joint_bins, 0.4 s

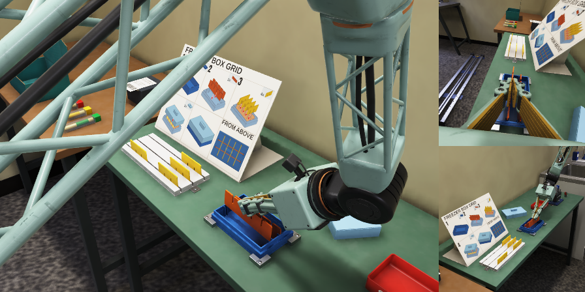R joints 2 54 106 -108 -55 26, 783 234 90, -1 78 -62, 100 1 0, 2. Torso joints 147. Base. Camera 295 -253 688, 54 65 -54, 77 -64 0

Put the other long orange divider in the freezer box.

127 129 128 127 133 129 0 128 128 128 128
